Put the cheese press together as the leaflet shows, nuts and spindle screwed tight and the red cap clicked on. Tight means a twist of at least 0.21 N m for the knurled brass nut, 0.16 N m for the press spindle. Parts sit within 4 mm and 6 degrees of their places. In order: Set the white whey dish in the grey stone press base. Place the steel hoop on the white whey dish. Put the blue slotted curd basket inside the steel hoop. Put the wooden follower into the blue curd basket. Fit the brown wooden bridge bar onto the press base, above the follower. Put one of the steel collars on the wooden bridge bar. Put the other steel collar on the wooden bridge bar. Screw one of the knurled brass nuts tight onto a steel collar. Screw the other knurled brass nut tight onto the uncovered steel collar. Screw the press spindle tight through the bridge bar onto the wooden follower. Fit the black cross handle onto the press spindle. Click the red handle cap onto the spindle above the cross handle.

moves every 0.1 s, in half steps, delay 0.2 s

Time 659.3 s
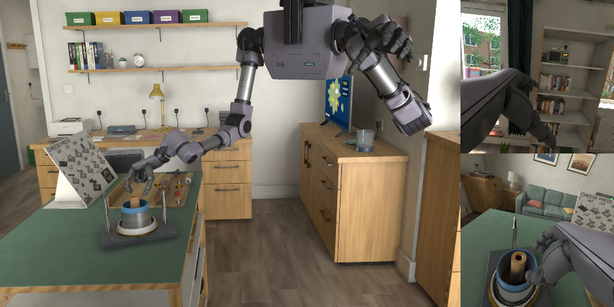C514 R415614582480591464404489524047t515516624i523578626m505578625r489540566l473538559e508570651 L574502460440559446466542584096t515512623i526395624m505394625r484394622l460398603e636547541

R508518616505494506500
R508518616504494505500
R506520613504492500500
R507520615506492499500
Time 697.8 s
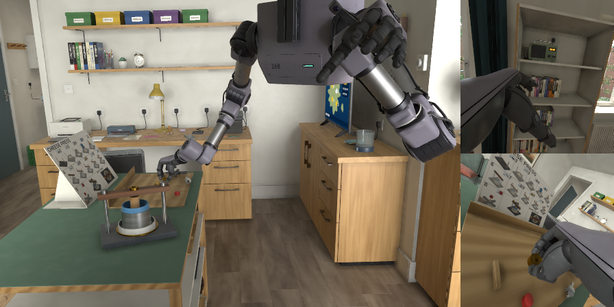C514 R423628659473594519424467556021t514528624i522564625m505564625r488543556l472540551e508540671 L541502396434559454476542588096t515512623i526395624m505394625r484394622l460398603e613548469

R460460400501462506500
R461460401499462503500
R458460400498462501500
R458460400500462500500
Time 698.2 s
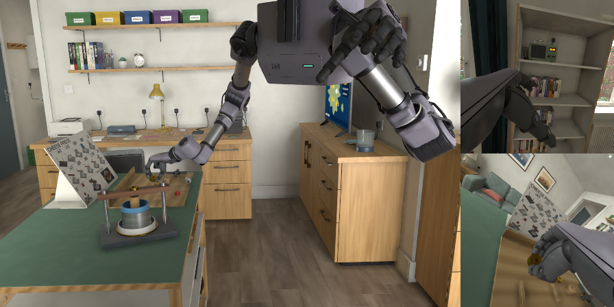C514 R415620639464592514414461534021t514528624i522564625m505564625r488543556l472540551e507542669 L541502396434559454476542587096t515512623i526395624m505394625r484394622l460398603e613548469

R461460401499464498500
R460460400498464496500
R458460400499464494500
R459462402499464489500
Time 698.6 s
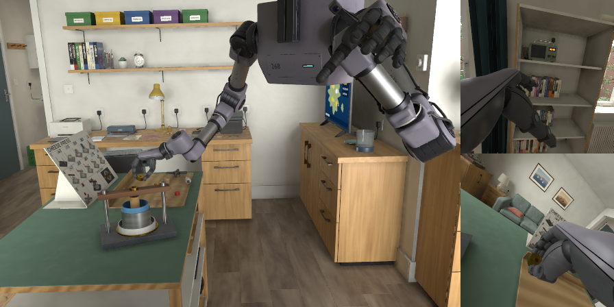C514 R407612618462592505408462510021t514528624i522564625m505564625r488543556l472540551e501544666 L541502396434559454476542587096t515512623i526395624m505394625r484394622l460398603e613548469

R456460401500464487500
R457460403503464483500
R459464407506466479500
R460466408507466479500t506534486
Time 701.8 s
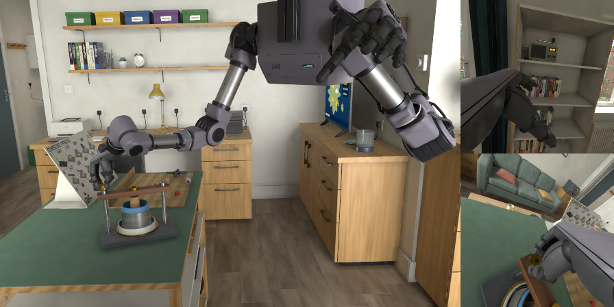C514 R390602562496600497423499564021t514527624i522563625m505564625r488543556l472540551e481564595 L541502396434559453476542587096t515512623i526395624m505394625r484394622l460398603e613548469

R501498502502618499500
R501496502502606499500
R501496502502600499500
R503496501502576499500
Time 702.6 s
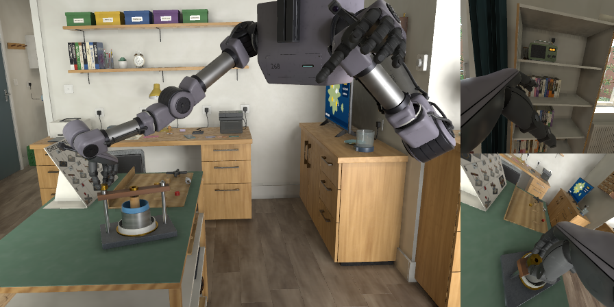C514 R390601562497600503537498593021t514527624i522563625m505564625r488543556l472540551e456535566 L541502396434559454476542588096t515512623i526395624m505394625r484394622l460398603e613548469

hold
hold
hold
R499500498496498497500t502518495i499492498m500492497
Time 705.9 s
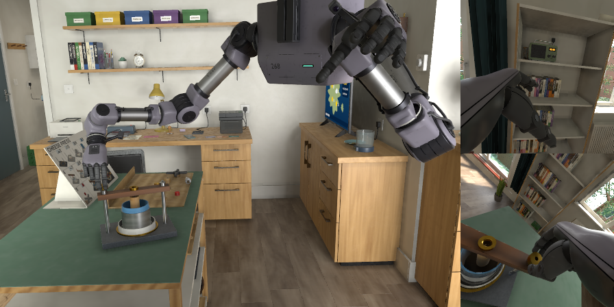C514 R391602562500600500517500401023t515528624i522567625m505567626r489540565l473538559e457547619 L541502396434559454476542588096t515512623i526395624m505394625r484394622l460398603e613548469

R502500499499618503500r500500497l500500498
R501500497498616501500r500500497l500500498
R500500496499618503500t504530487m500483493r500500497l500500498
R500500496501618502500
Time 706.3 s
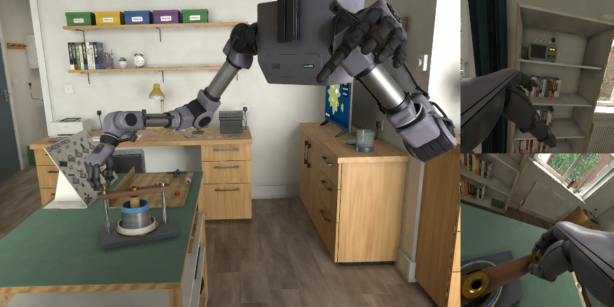C514 R391602562501600501445501416021t515530624i522566625m505566625r489540561l473538556e470554629 L541502396434559454476542588096t515512623i526395624m505394625r484394622l460398603e613548469

R498500496501618502500t504528488i499484495m500484493r500501498l500501498
R498500496503618501500i499485495r500501498l500501498
R499500498503618501500t505528489m500485494l500501498
R499500498503618501500t505530488i499485495r500501499
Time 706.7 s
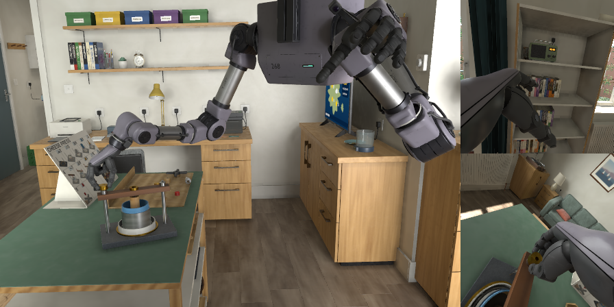C514 R391602562501600499401501485021t514529624i522565625m505566625r489540558l473538554e481564614 L541502396434559454476542587096t515512623i526395624m505394625r484394622l460398603e613548469

R499500498503618501500t506530487m500484493l500501499
R497500499503618501500
R497500499502618499500r500501499
R497500499502620499500t505531487i499484495
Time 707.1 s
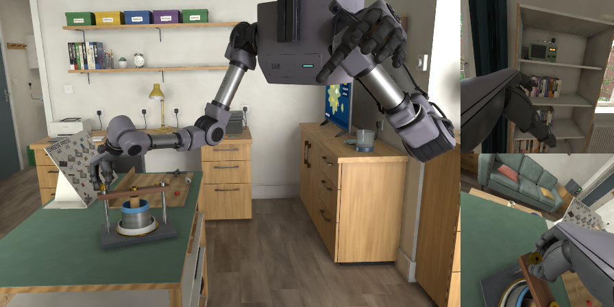C514 R391602562500600499422501562021t514529624i522565625m505566625r488542556l472539552e479563591 L541502396434559453476542587096t515512623i526395624m505394625r484394622l460398603e613548469

R497498499502612499500t505532487
R498498501502596499500m500483493
R498500501502582499500
R498498501502566499500t506531487
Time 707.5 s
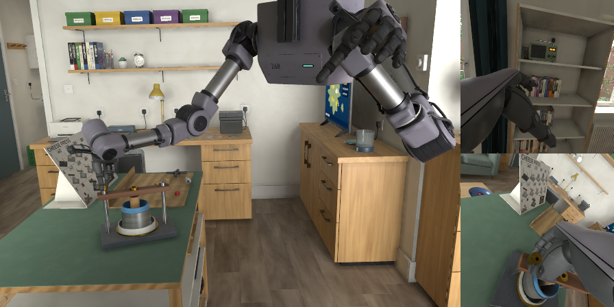C514 R390602562500600499491501600021t514530624i522565625m505566625r488543555l472540551e465549574 L541502396434559454476542587096t515512623i526395624m505394625r484394622l460398603e613548469

R500498500500540500500
hold
Rt506530488m500484493
hold
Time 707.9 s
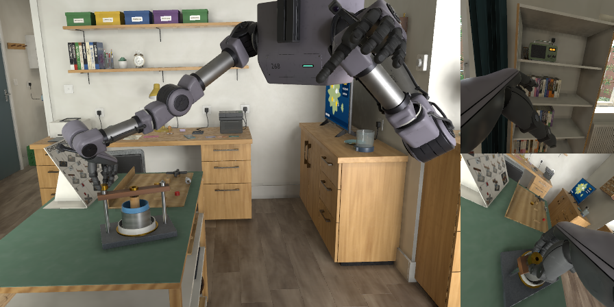C514 R390602562500600500536500593021t514530624i522565625m505566625r488543555l472540551e454532566 L541502396434559454476542587096t515512623i526395624m505394625r484394622l460398603e613548469

Rt503519494i499490497m500490496
R498498501499498498500t500503499i500498499m500498499
R498500501499496498500t500499500i500501500m500501500
R499500498500494500500
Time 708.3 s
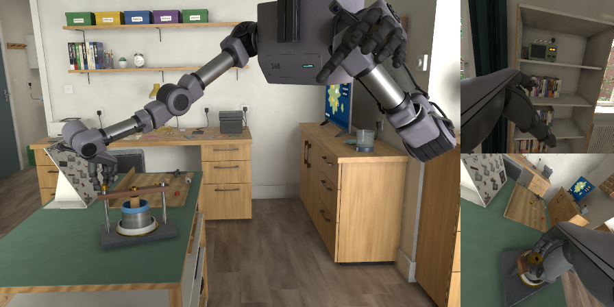C514 R390602562500600500536500593021t515529624i522566625m505566625r488543555l472540551e454532566 L541502396434559454476542588096t515512623i526395624m505394625r484394622l460398603e613548469

R499500498501482502500i500501500
R499500498500454500500t500500499m500501500
R502502499500428500500t500496500i500503500m500503500
R504502498500410500500t500494500i500504500m500504499r500498504l500499503
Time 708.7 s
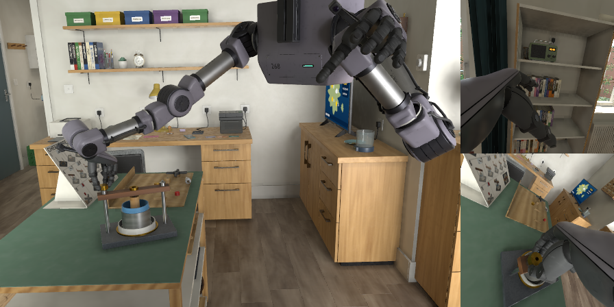C514 R390602562500600500531500595026t515527624i522568625m505568626r488543555l472540551e456535567 L541502396434559454476542588096t515512623i526395624m505394625r484394622l460398603e613548469

R504502498500396500500t500495501i500503500r500497506l500499504
R504502498500386500500t500498501m500501500r500498508l500499505
R504502500500382500500m500499500l500499504
R505500502500382500500r500500504l500499504
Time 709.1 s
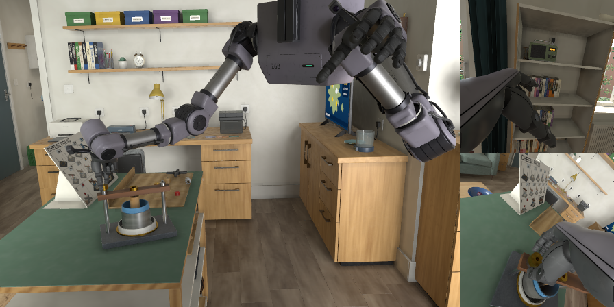C514 R390602561500600500473500596034t515522624i523571625m505572625r489540559l473539554e469553577 L541502396434559454476542588096t515512623i526395624m505394625r484394622l460398603e613548468

R504500503500384500500m500499500
R503500501498384501500
R501500502498384501500
R502500504498382501500
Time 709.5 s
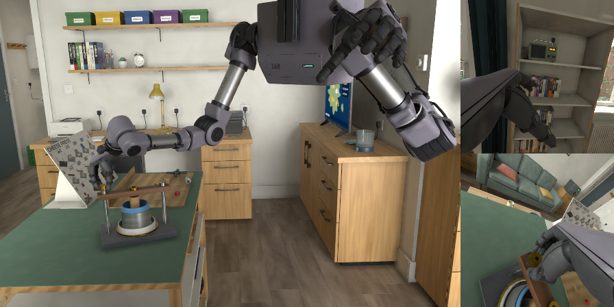C514 R391602561501600501411500546034t515522625i523571625m505571625r489540565l473538559e481564595 L541502396434559454476542588096t515512623i526395624m505394625r484394622l460398603e613547468

R501500502497384499500
R501500502497382499500
R499498503497384499500
R500500504497384499500
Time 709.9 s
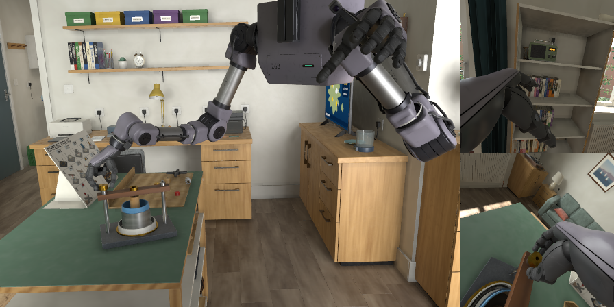C514 R391602562500600501410501457034t515522625i523571625m505571625r489540566l473538559e478561622 L541502396434559454476542588096t515512623i526395624m505394625r484394622l460398603e613547468

R497498504496382497500t500501500
R497498504498386496500t500505500i500496500m500497500
R495496503498386496500t500506500i500495500m500496500
R498496501496412497500t500506500i500495500m500496500
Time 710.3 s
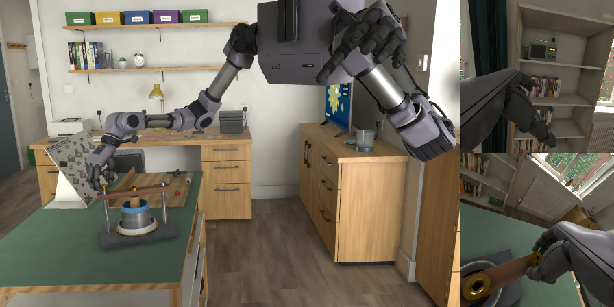C514 R392603562499600502461501408034t515522625i523571625m505571625r489540566l473538559e468553629 L541502396434559454476542588096t515512623i526395624m505394625r484394622l460398603e613548469

R499496498496448497500t500505500i500499500m500501500
Rt501508498i500496499m500497499
Rt502520493i499489497m500490496r500501498l500500498
R500502500502532499500t503531487i499483495m500484494r500500497
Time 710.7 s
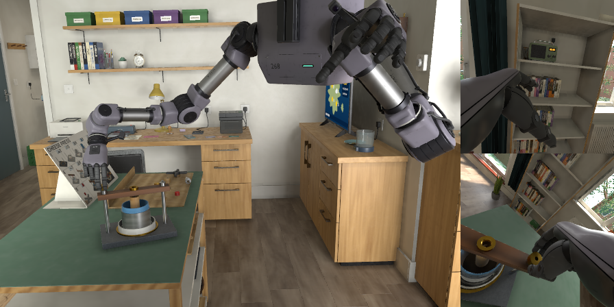C514 R391602563499600500520500402025t515528625i522568626m505569625r489540566l473538559e457547618 L541502396434559454476542587096t515512623i526395624m505394625r484394622l460398603e613548469

R500500500502576499500t503532486i499482494m500484494r500500497l500500497
R502500499501606502500t503533486i499482494m500484494r500500497
R501500497499616503500t504532486r500500497l500500498
R501500497499616503500r500500497l500500498
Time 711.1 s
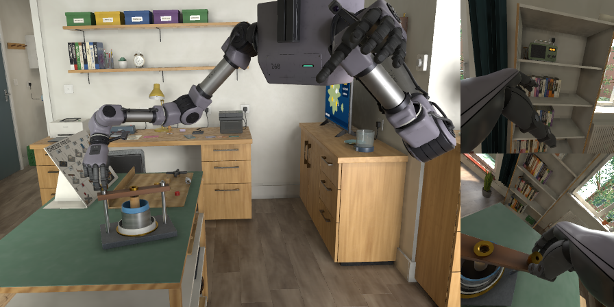C514 R391602563501600501498501400021t515531624i522566625m505567625r489540563l473538557e460549623 L541502396434559454476542588096t515512623i526395624m505394625r484394622l460398603e613548469

R498500496499618503500m500483493r500501497l500500498
R498500496499618503500
R496500497501620502500t506532486r500501498l500501498
R496500497501618502500
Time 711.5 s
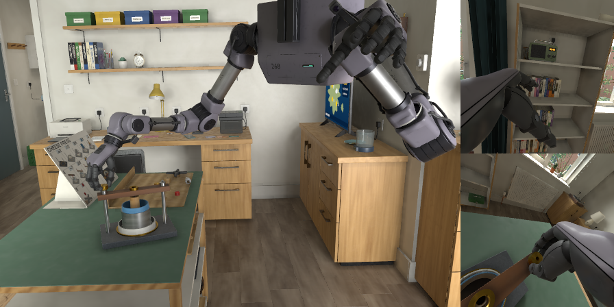C514 R392602562501600500420501441021t514530624i522566625m505567625r488541558l473538554e477561623 L541502396434559454476542588096t515512623i526395624m505394625r484394622l460398603e613548469

R497500499503618501500t505531487i499484495m500484494r500501498l500501498
R497500499503618501500
R497500499504618500500
R497500499504616500500t505530487m500485494r500501500l500501499
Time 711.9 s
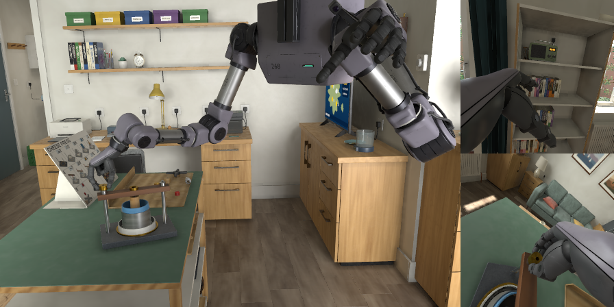C514 R391602561501600499400501509021t514530624i522566625m505567625r488542557l473539552e482565607 L541502396434559454476542587096t515512623i526395624m505394625r484394622l460398603e613548469

R496500500502620499500t505529488i499485495
R496500502502618499500m500486494
R498500501502620499500
R498498501502608499500
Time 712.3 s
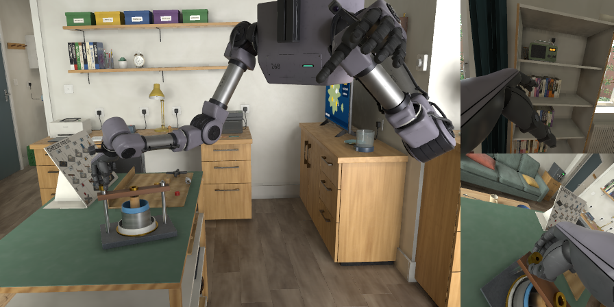C514 R390602561500600499439501579021t514530624i522566625m505567625r488543556l472540551e476560585 L541502396434559453476542587096t515512623i526395624m505394625r484394622l460398603e613548469

R499498503502592499500
R499500503501576497500t505530487i499485495m500485494
R501498502501562497500
R501498502500534500500
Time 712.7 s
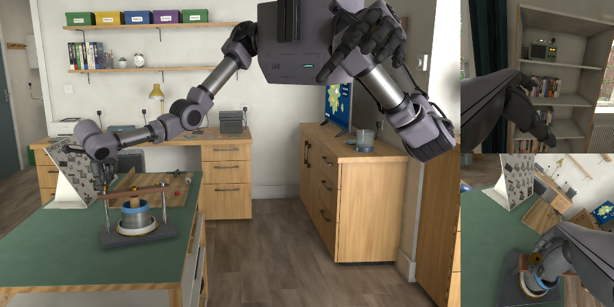C514 R390602562499600499509501600021t514530624i522566625m505567625r488543556l472540551e461544571 L541502396434559454476542587096t515512623i526395624m505394625r484394622l460398603e613548469

R500498500500510500500
hold
R500498500t506531487i499484495
Rt503518494i499491497m500491497
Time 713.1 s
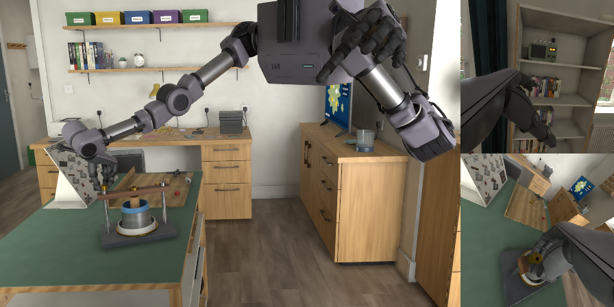C514 R390602562499600500536500593021t514530624i522566625m505567625r488543556l472540551e454532566 L541502396434559454476542588096t515512623i526395624m505394625r484394622l460398603e613548469

R500498500500498500500t500502500i500499500m500499500
R500500500500496500500t499500500i500501500m500501500
R500500500500494500500t499500500
R500500500500480500500t500500499i500501500m500501500
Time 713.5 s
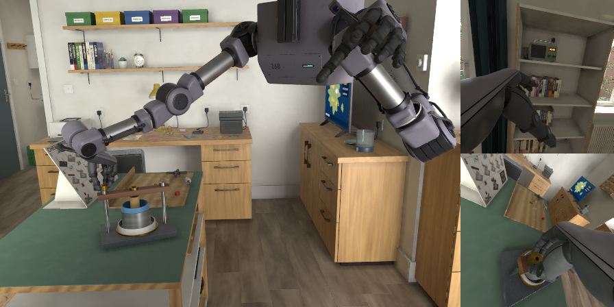C514 R390602562500600500536500593023t515529624i522566625m505568625r488543556l472540551e454532566 L541502396434559454476542588096t515512623i526395624m505394625r484394622l460398603e613548469

R500500500500450500500m500501500
R504502498499426498500t500496500i500504500m500504500
R504502498500408500500t500493500m500505500r500498504l500498504
R503502496500396500500t501495500i500502500m500503500r500499505l500499504
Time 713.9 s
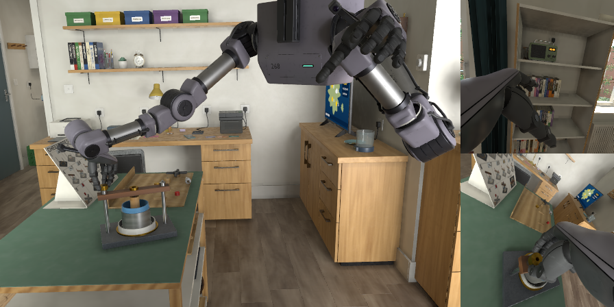C514 R390602562500600500520500598026t514527624i522568625m505569625r488543556l472540551e459540569 L541502396434559454476542588096t515512623i526395624m505394625r484394622l460398603e613548469

R504502500500388500500t501498500m500499500r500499505l500499505
R504500500500382500500r500499505l500499505
R503500501501382502500m500498500r500499504
R503500501498384501500r500499503
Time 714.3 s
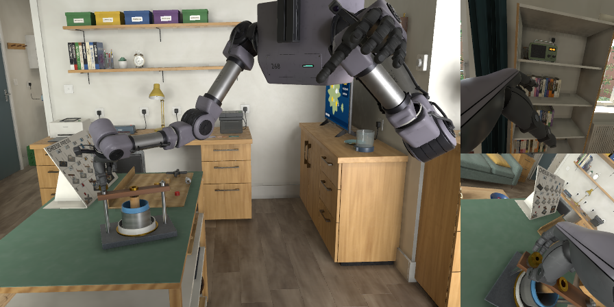C514 R391602561501600500452501588035t515522624i523571625m505573625r488542561l473539555e473557581 L541502396434559454476542588096t515512623i526395624m505394625r484394622l460398603e613548468

R501500502498382501500r500499502l500500501
R501500502498384501500
R501500502498382501500
R501500502497384499500
